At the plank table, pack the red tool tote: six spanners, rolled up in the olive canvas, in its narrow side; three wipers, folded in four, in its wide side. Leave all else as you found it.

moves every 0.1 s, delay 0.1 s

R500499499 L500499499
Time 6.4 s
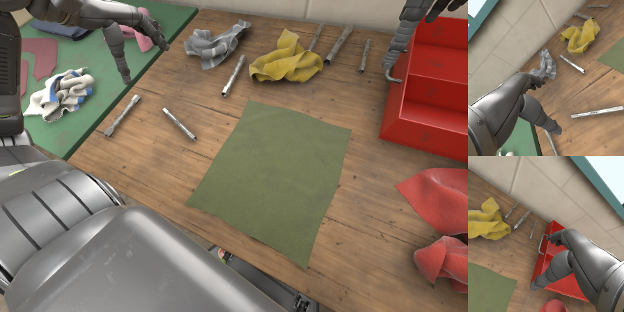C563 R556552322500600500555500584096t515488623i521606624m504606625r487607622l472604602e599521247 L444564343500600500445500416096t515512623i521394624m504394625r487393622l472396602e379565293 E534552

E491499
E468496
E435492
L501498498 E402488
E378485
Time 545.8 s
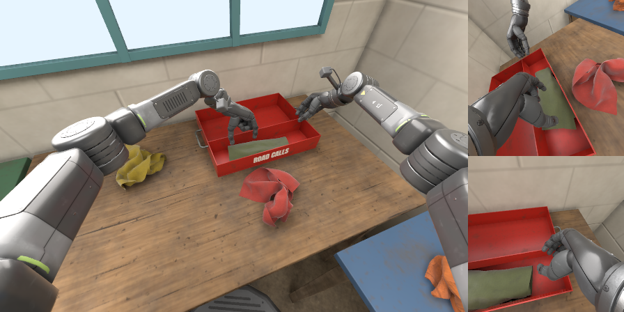C549 R564615401446584496514514598030t515524624i521569625m504570625r487570622l473572609e591565300 L510616372506598481406499465046t515495625i515410626m506456574r490460566l479461559e431568316 E504546

L525511499t500493500i500507500m500500498r500500498l500500499
L520512498499500499500t500499500i500502500m500500499r499500500l499500500
L517513497t500501500r500500501l500501500
L515513497499500499500i500498500m500500501r500500501l500500501
L511512497
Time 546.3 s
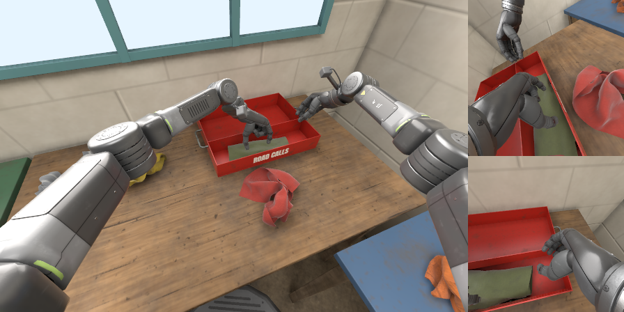C549 R564615401446584496514514598030t515524624i521569625m504570625r487570622l473572609e591565300 L523623371508597478406500465046t515495624i515411625m506456574r490460566l478461560e445571316 E504546

L507513497
L503512497
L501511497e505503499
L500509497e504503500
L500508498e504503499
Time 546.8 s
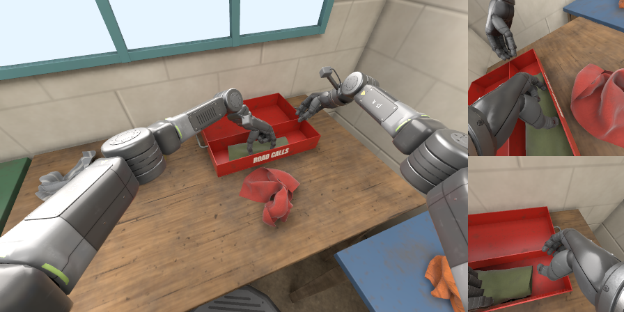C549 R564615401446584496514514598030t515524624i521569625m504570625r487570622l473572609e591565300 L526630370508597477406500466047t515495624i515411626m506456574r490460566l478461560e450574315 E504546

L500506498
L499503498
hold
hold
hold
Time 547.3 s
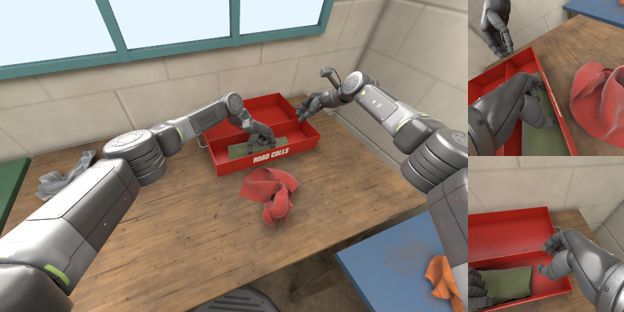C549 R564614401446584496514514598030t515524624i521569625m504570625r487570622l473572609e591565300 L526632370508597478406500465047t515495624i515411626m506456574r490460566l478461560e450575315 E504546

L499499499
hold
L499501498
L499503498
L499506498
L499506498
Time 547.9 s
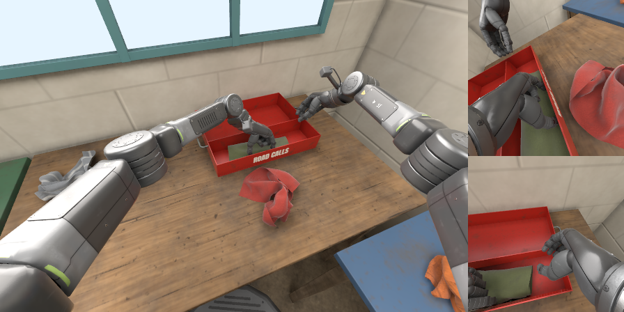C549 R564614401446584496514514598030t515524624i521569625m504570625r487570622l473572609e591565300 L526633370508597478406500465047t515495624i515411626m506456574r490460566l478461560e451576315 E504546

L499505498
hold
hold
hold
hold
hold
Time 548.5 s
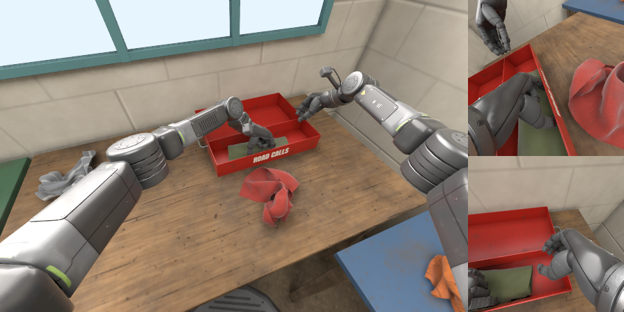C549 R564614401446584496514514598030t515524624i521569625m504570625r487570622l473572609e591565300 L526635370508597478406500466047t515496624i515411626m506456574r490460566l478461560e451577314 E504546

L497499498
hold
hold
hold
L499502499
L499505499
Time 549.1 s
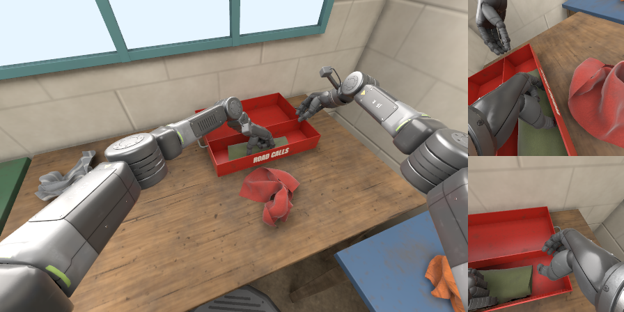C549 R564614401446584496514514598030t515524624i521569625m504570625r487570622l473572609e591565300 L526635370508597478406500465047t515495624i515410626m506456574r490460566l478461560e450577314 E504546

L499505498
L498505498
hold
hold
Li500501499
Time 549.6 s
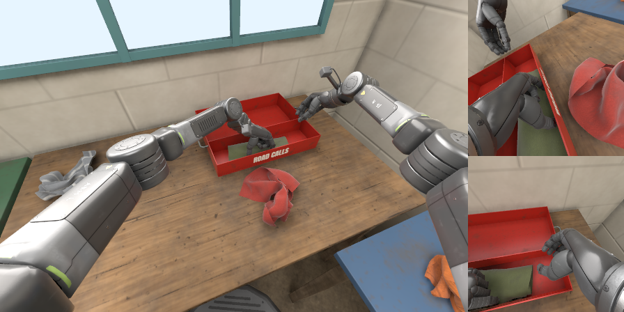C549 R564614401446584496514514598030t515524624i521569625m504570625r487570622l473572609e591565301 L526636370509597478406501465048t515496624i515410625m506456574r490460566l478461560e451578314 E504546

hold
Li500501500
Lt499498501
hold
L498503500t498498501
L497502502i499502500
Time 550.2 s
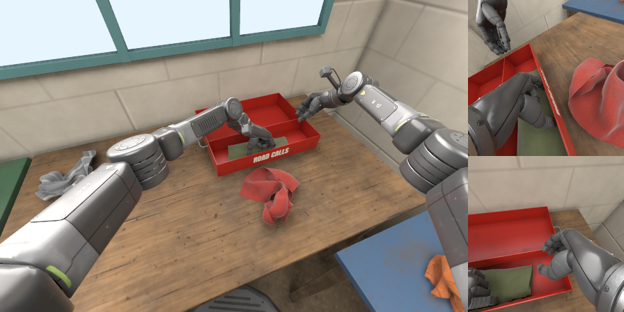C549 R564614401446584496514514598030t515524624i521569625m504570625r487570622l473572609e590565301 L526636370509597478406500465048t516497625i516410625m506456574r490460566l478461560e451578314 E504546

L497502503t498500500
L496502504t499497500i500507501r500500499l501500499
L496503504501500501500t499491500i500512501m500500497r500500497l501500497
L495503504t499486500i500516500
L495504504502499501500t499488500m500500497r500500497l501500497
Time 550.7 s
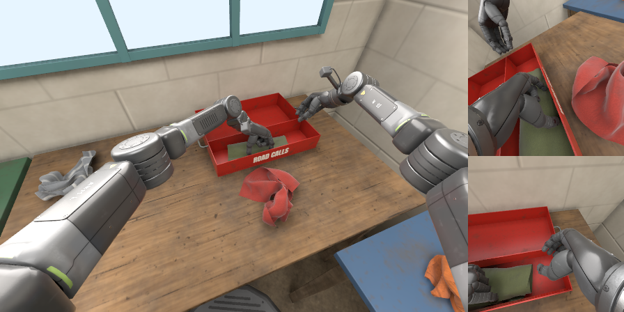C549 R564614401446584496514514598030t515524624i521569625m504570625r487570622l473572609e590565301 L525635372508597478406500466044t517495625i516415626m506456573r490460564l479461558e454577314 E504546

L495504505i500508499m500500497r500500497l501500497
L495505505502500501500t498493499m500500497r500500497
L496505505t497495500i499502500m500500497r500500497l500500498
Lt497496499m500500497r500499498l500499499
Lm500500499
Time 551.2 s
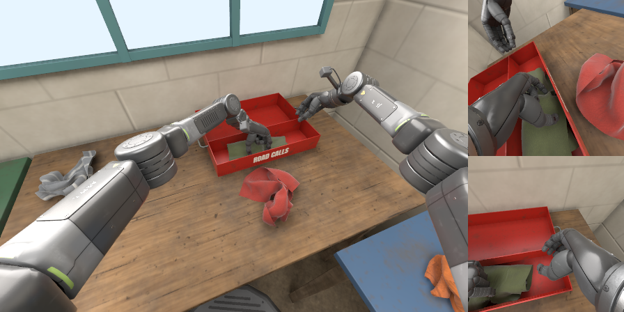C549 R564614401446584496514514598030t515524624i521569625m504570625r487570622l473572609e590565301 L524635375508598480406501465035t518490625i516423625m506456568r490460560l479461554e456576315 E504546

Lt497497500m500500501r500499501l500499501
Lm500500503r500499502l500500502
Li499501500r500500503l500501502
L496504500m500500503l500501502
L496504502502500502500r499500502
